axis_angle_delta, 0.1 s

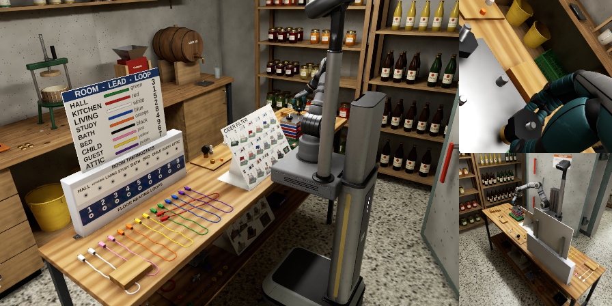R 312 -366 178, 0 0 -100, 97 26 0, 29, tips 13 18 104, 20 60 105, 5 60 106. Base. Camera -506 1358 823, 55 -71 -44, -80 -60 -4

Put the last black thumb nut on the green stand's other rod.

position: 0.0 0.0 -0.7; gripper: 1.5; thumb: 0.2 1.6 -0.4; index: -0.1 -0.8 -0.2; middle: 0.0 -0.8 -0.3
base: 0.0 0.0 0.0
